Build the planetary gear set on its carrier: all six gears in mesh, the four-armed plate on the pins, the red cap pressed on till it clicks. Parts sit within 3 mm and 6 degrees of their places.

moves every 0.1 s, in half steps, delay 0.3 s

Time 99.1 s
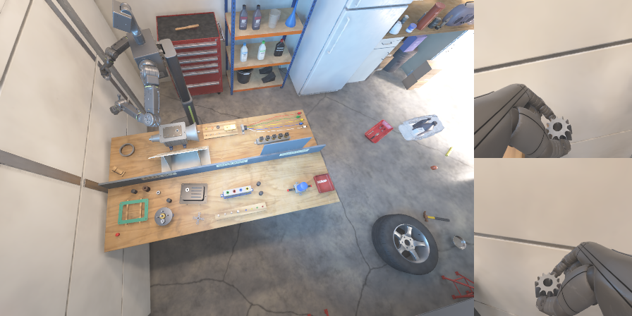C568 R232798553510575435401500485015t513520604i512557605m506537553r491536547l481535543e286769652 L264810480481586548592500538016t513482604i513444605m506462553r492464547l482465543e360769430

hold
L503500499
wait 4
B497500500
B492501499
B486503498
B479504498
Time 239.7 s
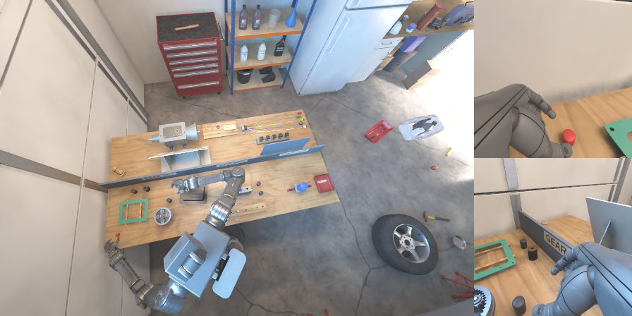C568 R402813316456578454428500569030t513510605i512569606m505536562r491533556l482532550e513784334 L297847235487574566598500519024t513487604i513435605m505464562r491466555l482467550e386802166

L489534515t500497500i500503500
L496528507t500495500i500505500
L500524500i500505500
L503516499t500496500i500505500
Lt500496500i500505500
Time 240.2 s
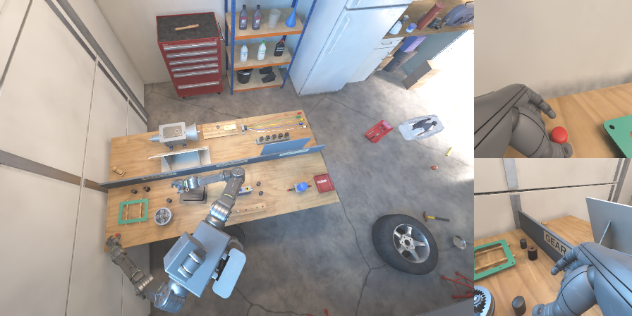C568 R402813316457578454428500569030t513510605i512569606m505536562r491533556l482532550e513784334 L293856241487574566598500520024t513486604i513435605m505464562r491466555l482467550e383801178

L503502499498498499500i500505500
L501498498t499496500i500505500
Lt499496500i500505500
Lt499496500i500506500
L503498499t500497499i500504499
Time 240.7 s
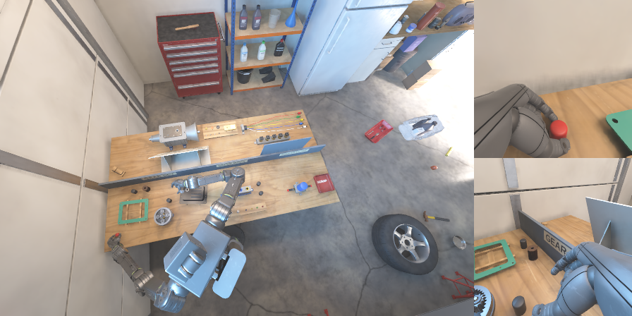C568 R402813316457578454428500569030t513510605i512569606m505536562r491533556l482532550e513784334 L293859241487574565598500520014t513480604i513443605m505464562r491466555l482467550e382800181

Lt501491498i501510497m500500499r500500499l501500499
Lt502484495i503515494m500500497r500500497l501500498
Lt502483495i503515494
Lt502482495i503516495m500500497l501500498
Lm500500497r500500498l500500498
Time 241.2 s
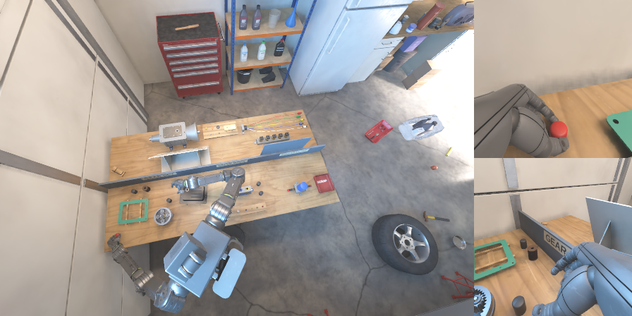C568 R402813316457578454428500569030t513510605i512569606m505536562r491533556l482532550e513784334 L293859241487575565598500521010t512478605i513446606m505464562r491466555l482467549e382800181

L503484499r500500498
L503460499i502517494m500500497r500500498l500500498
L517442505500504500500e507504456
L544434514502510501500m500500498r500500498l500499498
L573438527502516501500m500500498r500499498
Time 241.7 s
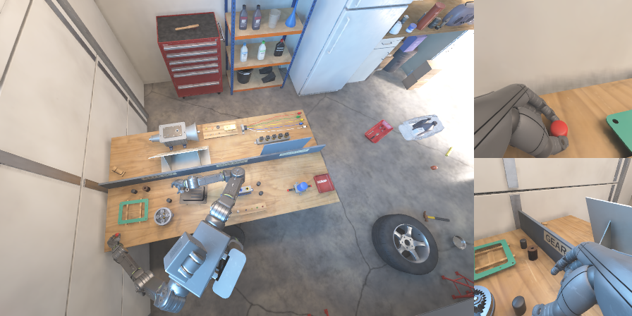C568 R402813316456578454428500569030t513510605i512569606m505536562r491533556l482532550e513784334 L293859241487575565598500521009t513477604i514447606m505463557r491466551l482467546e383800181

L598446536502520501500
L610452544500522500500
L617458547500524500500t503483495i501517494m500499499r500499498l500499499
L621462548500524500500
L621466548501526498500e528512469
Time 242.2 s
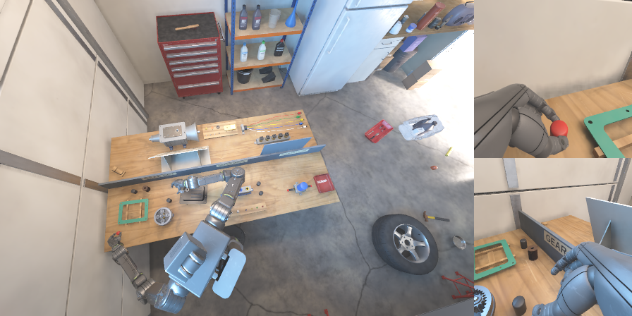C568 R402813316457578454428500569030t513510605i512569606m505536562r491533556l482532550e513784334 L303847244491575566599500514009t513477604i515447606m505463554r492466549l482466544e387803170

L621466548503526499500e525510474
L621468548503526499500e523508480
L623470548501524498500e523512488
L621470548500524500500
L623472548500524500500
